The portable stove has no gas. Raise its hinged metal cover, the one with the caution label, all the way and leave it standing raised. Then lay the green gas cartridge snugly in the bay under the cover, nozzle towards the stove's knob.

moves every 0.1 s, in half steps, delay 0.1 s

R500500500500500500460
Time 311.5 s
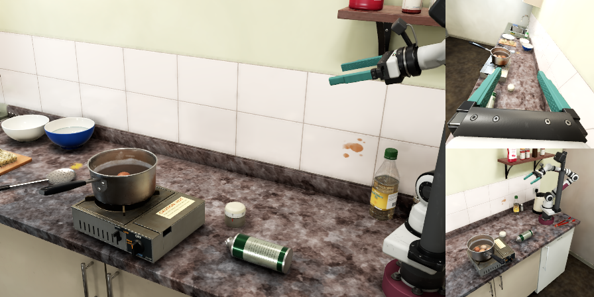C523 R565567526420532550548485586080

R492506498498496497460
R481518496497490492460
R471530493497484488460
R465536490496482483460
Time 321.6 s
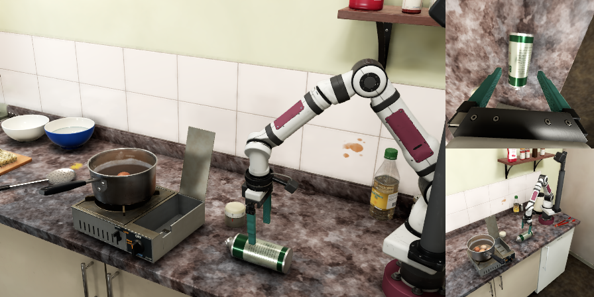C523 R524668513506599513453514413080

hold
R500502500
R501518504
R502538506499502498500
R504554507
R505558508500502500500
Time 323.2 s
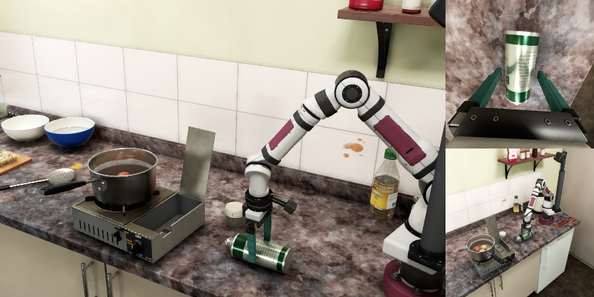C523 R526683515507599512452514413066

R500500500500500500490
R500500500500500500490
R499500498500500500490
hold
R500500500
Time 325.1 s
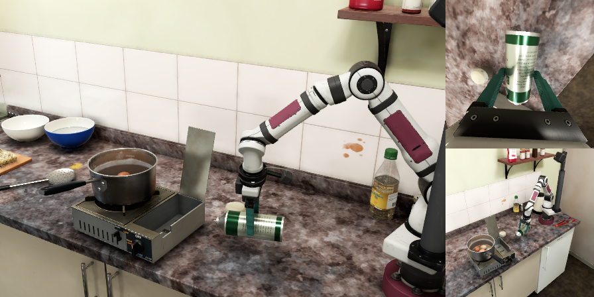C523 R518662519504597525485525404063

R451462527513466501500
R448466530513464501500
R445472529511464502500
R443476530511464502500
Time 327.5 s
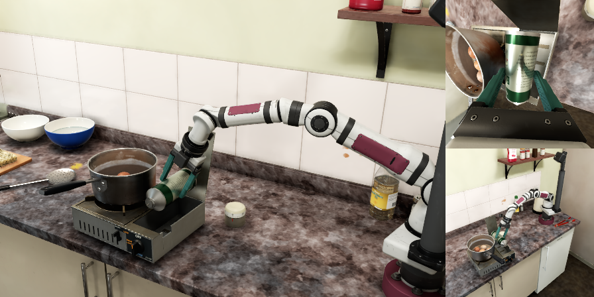C523 R465654546461589524575546453063

R499516498498500497500
R500534500496500493500
R501552502495500492500
R498560501496500493500
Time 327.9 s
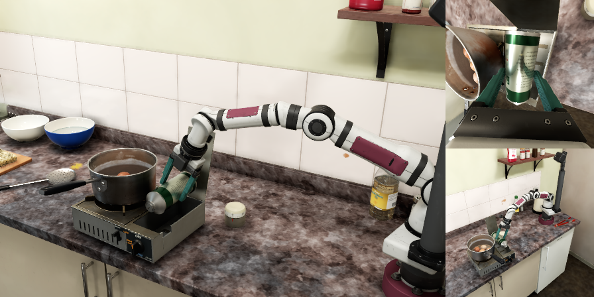C523 R465658546463590523576544452063

R498554501497500495500
R498544501498500497500
R497534502
R494526502
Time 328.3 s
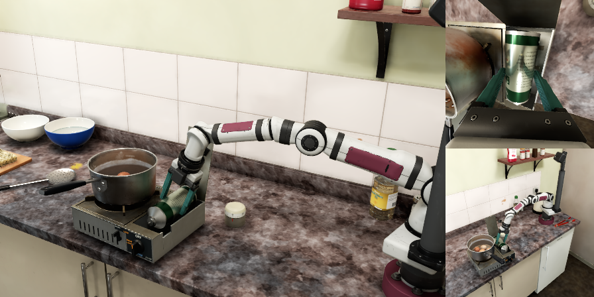C523 R464670547467592520578539451063

R494522502
R497518502
R500510500
R503506498
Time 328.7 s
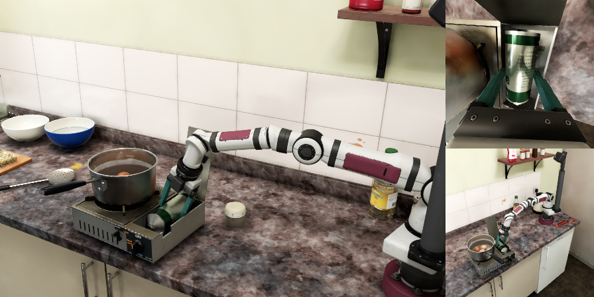C523 R464674547467592520578539451063

R505506497
R507506496
hold
hold
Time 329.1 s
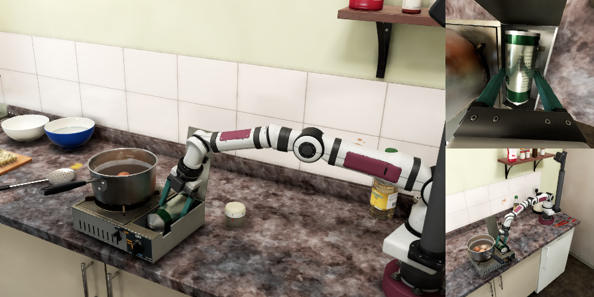C523 R464674547466592521578540452063

R502506499
R497506502501500502500
R492506505
R489504505503500505500
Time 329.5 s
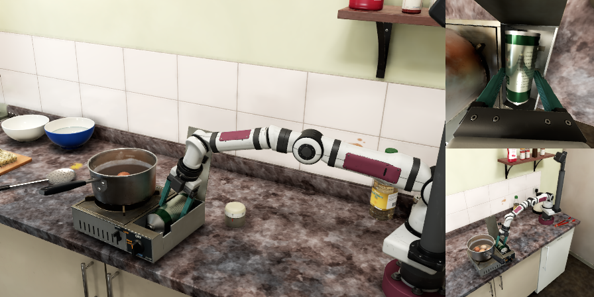C523 R463675547466592521578539451063

R492498505
hold
hold
hold
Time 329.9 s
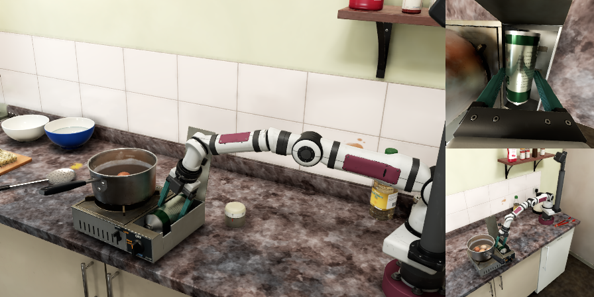C523 R462675548465591522577541451063

R497498502501496502510
R495498503501496502503
hold
R499500498
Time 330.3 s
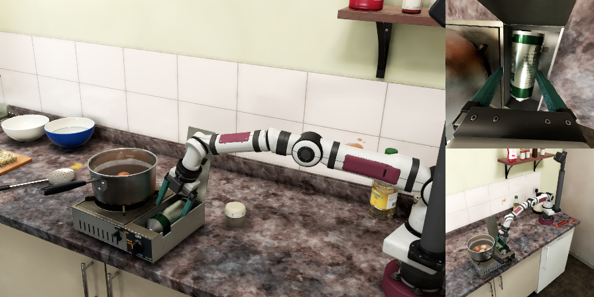C523 R462675548465591522577542452073

hold
R502500499
R502500499499500498500
R502500499
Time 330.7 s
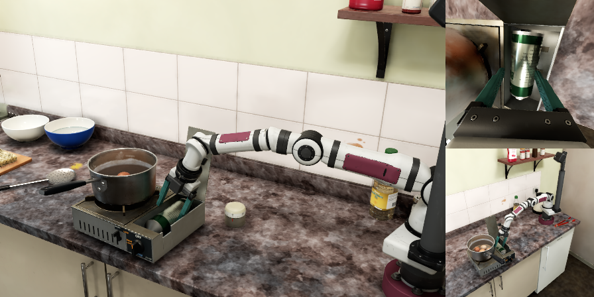C523 R462675548465591521577541452066

R503502498
hold
hold
hold
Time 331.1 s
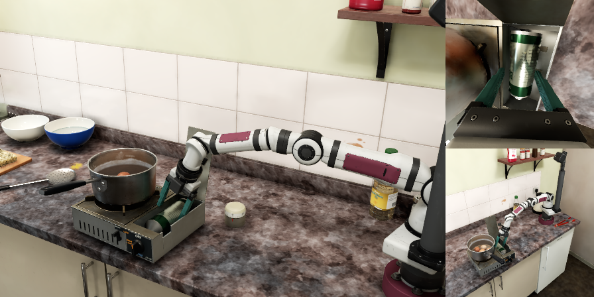C523 R462675548465591521578541452066

R500482500501500497514
R503464501
R508454497498500497500
R511454495497500495500
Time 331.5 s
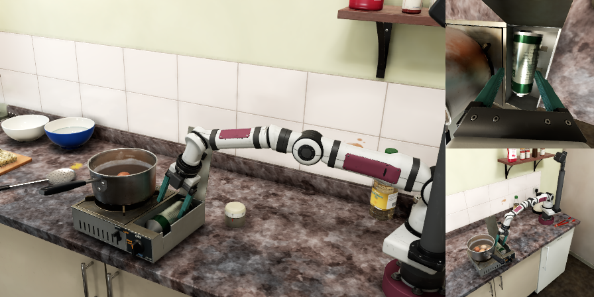C523 R463669547466592521578540452080

R521470489497500495500
R531494482496500493500
R530518483496500493500
R519540490497500495500
